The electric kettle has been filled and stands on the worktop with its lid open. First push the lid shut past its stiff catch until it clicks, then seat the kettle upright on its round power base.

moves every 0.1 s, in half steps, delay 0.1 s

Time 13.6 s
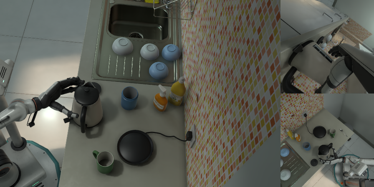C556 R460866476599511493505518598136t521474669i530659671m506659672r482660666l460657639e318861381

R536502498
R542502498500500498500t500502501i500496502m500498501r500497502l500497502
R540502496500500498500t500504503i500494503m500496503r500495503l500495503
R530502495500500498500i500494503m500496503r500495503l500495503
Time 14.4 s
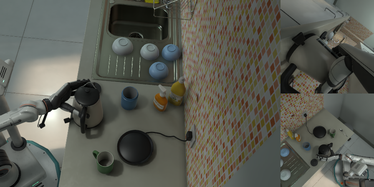C556 R472867476599509492506517598136t521480672i530655674m506653676r482654671l460650644e321856392

R498496498t500499500i500503498m500494501r500495500l500496502
R498496498t500500499m500495500r500495500l500499501
Rm500496500r500494500l500501499
R498496498m500496500r500494500
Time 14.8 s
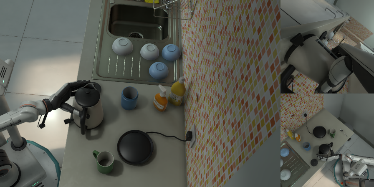C556 R472867475599509492506518598136t522479673i530652676m506645678r482646672l460644648e320856392

Rm500495500r500495500l500497501
Rt500499500m500496500r500494500l499495503
R498498498m500496500r500494500l499494503
Rm500495500r500494500l500495502
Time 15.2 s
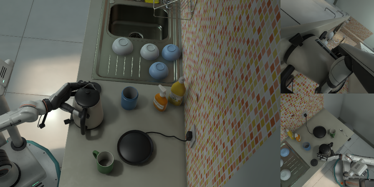C556 R472866475599509492506517598136t521479672i530650676m506640678r482638672l461636651e320856392

R498496498m500495500r500494500l500497501
Rm500495500r500494500l500502499
Ri500505497m500495500r500494500
R500498498i500505497m500495500r500494500
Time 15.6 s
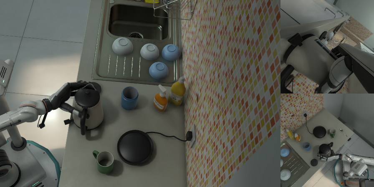C556 R472866475599509492506518598136t521478672i530650676m506634678r483630672l461634652e320856392

Ri500505497m500495500r500494500
Ri500505497m500495500r500495500
Ri500505497m500495500r500495500
Rt500502501i500503499m499500500r500502501l500498501
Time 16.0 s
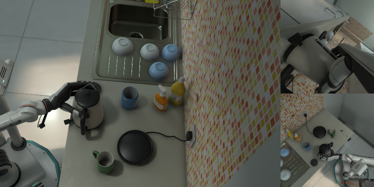C556 R472866475599509492506518598136t521479672i530650676m506627678r483622672l461635652e320856392

R498498498t500513504i500492503m500498500r500511500
R498492498t500524505i500485504m500495499l500502499
R498484498t501531505i499481505m500491499l500499500
R500474498t500526504i499487503m500489499
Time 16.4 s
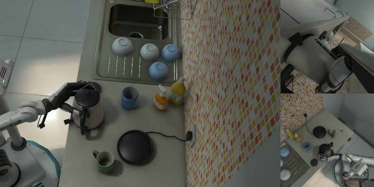C556 R472866475599509492506518598129t522485675i530644678m506627678r483630673l461635652e320856392

R498464498t498531506i499479502m500481498r500497500l499488504
R498454498t493532506i499476502r500493500l499493503
R496446498t491534506i499480502l500496502
R498456496t487534505i501487501m500481497l501496502
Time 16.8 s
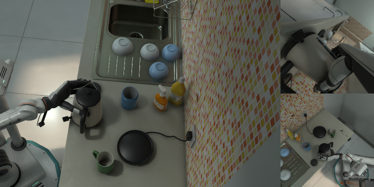C556 R472860475599509492506517598124t529486676i529638679m506626678r483628672l461631653e321856392

R498470496t486532504i501486502m500479497l501500500
R498484498t486531504l501498501
hold
hold
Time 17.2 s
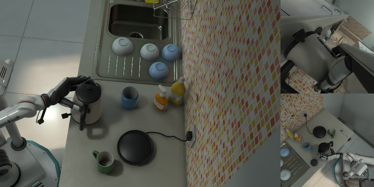C556 R472854475599509492506517598124t526489676i530639678m507629678r483625672l462634652e321855392

R510492494498502502500t487530504m499477497l500498501
R522486491498506502500
R539482486498510500500t486530504r500495500l501497501
R551478480496514498500
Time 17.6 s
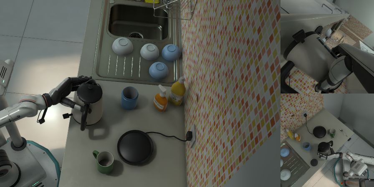C556 R475854474599509490508517598125t524488676i530639678m507629678r483625672l462635652e322854394

R565476471496518500500t487530504r500496500l501496502
R574474463498520500500i501486502r500498500l500495502
R576476455498520498500t486530504l500497501
R576480453496520498500
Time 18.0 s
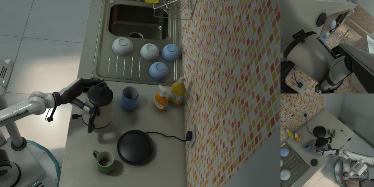C556 R489850468597509478520518596125t523487676i530639678m507629678r482624672l462634652e330849401

R574482451496520498500l500495502
R574482449496520498500
R574484447496520498500
R572488445496520498500
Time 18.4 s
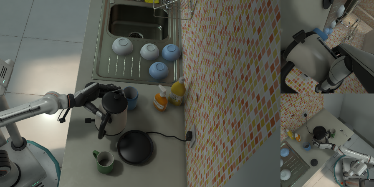C556 R506848457593507464534519592125t523487676i530639678m507628678r482624672l462634652e341845409

R573494443496518498500
R571496443496516498500
R569502441496516498500t486529504m499478498r501497500
R560508445496514498500
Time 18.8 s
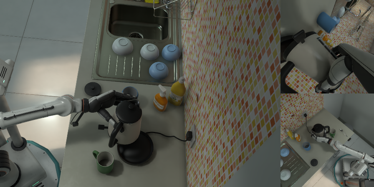C556 R522847445587506451547520586125t522487676i530639678m507628678r482624672l462634652e353843415

R550514450498512498500
R538514460498510500500
R521514473498506500500
R509510482498504500500
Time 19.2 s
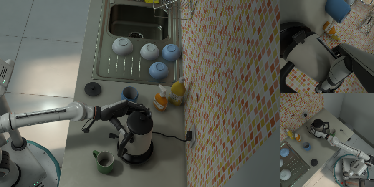C556 R534851434582504444555520581126t522487676i531639678m507629679r483624672l462634652e363843418

R500504494
hold
R496498500
R496496500498500502500
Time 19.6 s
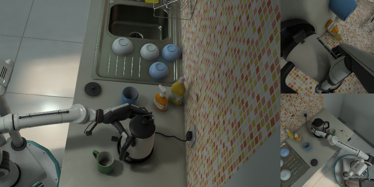C556 R536853431582504442556520580126t522487676i531639678m507629679r483624672l462634652e364843418

hold
hold
Rt488528504r501496500l499495502
hold
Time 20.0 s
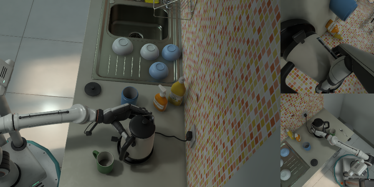C556 R536853431582503442556520580126t522487676i531639678m507629679r483624672l462634652e364843418

R496496502
R494496502
hold
hold
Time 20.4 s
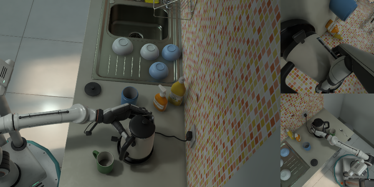C556 R536853431582503442556520580126t522487676i531639678m507629679r483624672l462634652e364843418

hold
R496506502
R496514504t489528504l500494502
R496522502
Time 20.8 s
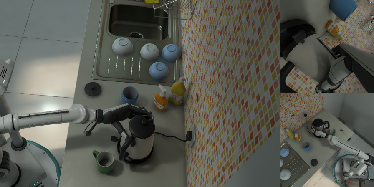C556 R536853431582503442556520580126t522487676i531639678m507629679r483624672l462634652e364843418

R496520502l499495502
R496516500t490527504l499498501
R496512502
R496512500l500494502
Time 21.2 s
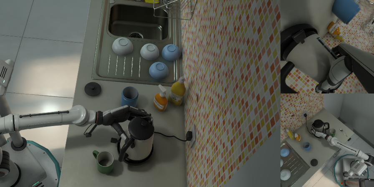C556 R536858432582503442556520580125t522487676i531639678m507629679r483624672l462634652e364843418

R496514500
R498514500
R498512500l500488504
R498510500
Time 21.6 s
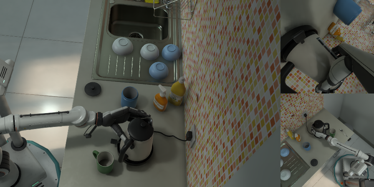C556 R535861432582503442556520580125t522487676i530638678m507628679r483624673l462634652e364843418

Rr501498501l500489504
Rr501500500l500490503
Rr500499500l500496501
R498510500500500502500t494522504i501491501m500485498r500498500
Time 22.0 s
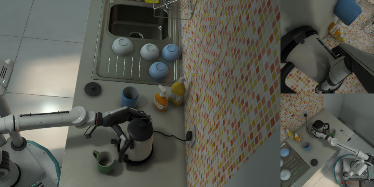C556 R535861432582503442556520580125t522486675i530637678m506627679r483623673l461632653e364843418

Rt498507502i501497501m500495500r500499500l500499500
R498506498t500499500i500501500m500501500r500501500l499502500
Rt500499499i500501500m500501500r500502500l499502499
R498508496t499498499i500501500m500501500r500502500l500503499
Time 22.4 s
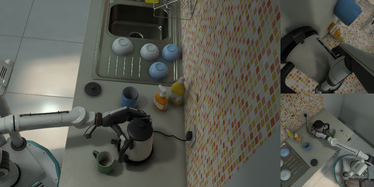C556 R535862432582503442556519581130t523483675i529639678m506628679r483624673l461634652e364843418

R498510494i501502500m500502500r500503500l501499501
R496508494t499494497i501507500m500507500r500507500l500503499
R494504494t500489494i501515496m501519499r500515500l499511495
R494504492t501487491i501519492m500527494r500526497l499521488
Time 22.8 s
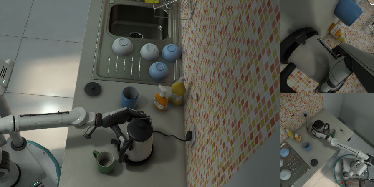C556 R535863432582503442556520581136t522480673i529645677m506632679r483629673l462635652e364843418

R496504492i501517491m500520493r500521496
R496500496t499497497i501506496r499516494
R496500498t499502501i500497501l499503498
Rt495503501i500494502
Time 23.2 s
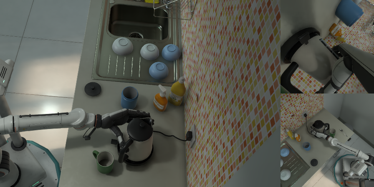C556 R534864431582504442556520580136t522468665i530665668m506659672r483656669l461655640e363843418

Rt503502501
Rt502502502
Rt500503502
Rt499503502
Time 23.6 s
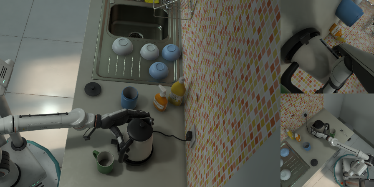C556 R534864430582503442556520580136t523471667i530659670m506659672r482660667l460657639e363843418

hold
R498498498
R500496496
hold
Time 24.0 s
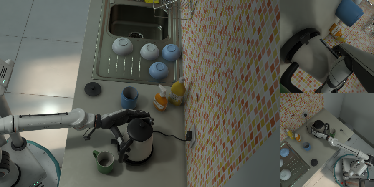C556 R534864430582503442556520580136t522474669i530659670m506659672r482660667l460657639e363843418

hold
hold
R488498505
R475496515
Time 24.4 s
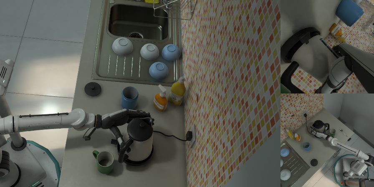C556 R534864430582503442556520580136t522474669i530659670m506659672r482660667l460657639e363843418

R459496526
R446496536
R436492543504500502500
R434486545506502506500
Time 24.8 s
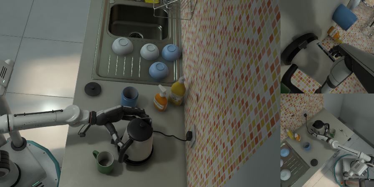C556 R527863435582503442556520580136t522474669i530659670m506659672r482660667l460657639e357843416

R446478536508502510500
R459472528511500515500
R465468523513500519500
R465460525515500521500
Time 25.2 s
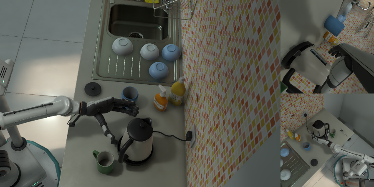C556 R516860443581509442555520581136t522474669i530659670m506659672r482660667l460657639e350843413

R467456523517500523500
R473464519515500519500
R481476511509500512500
R492488504506500506500
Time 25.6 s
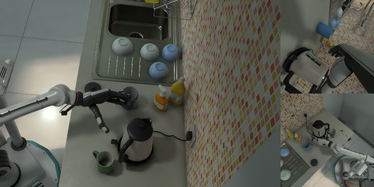C556 R508852449578529445552519583136t522474669i530659670m506659672r482660667l460657639e350843413

hold
hold
R498498498
hold
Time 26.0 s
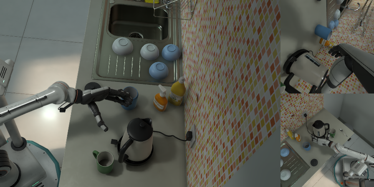C556 R507851450577533446551519584136t522474669i530659670m506659672r482660667l460657639e351843413

hold
hold
hold
hold
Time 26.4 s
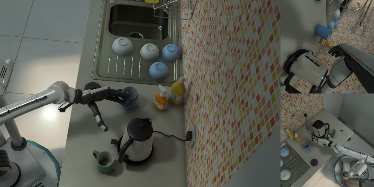C556 R507851450577532445551519584136t522474669i530659670m506659672r482660667l460657639e351843413

hold
hold
hold
hold
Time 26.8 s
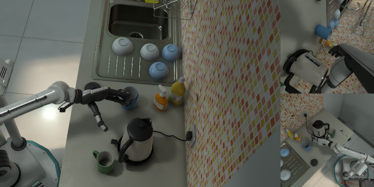C556 R507851450577532445551519584136t522474669i530659670m506659672r482660667l460657639e351843413

done
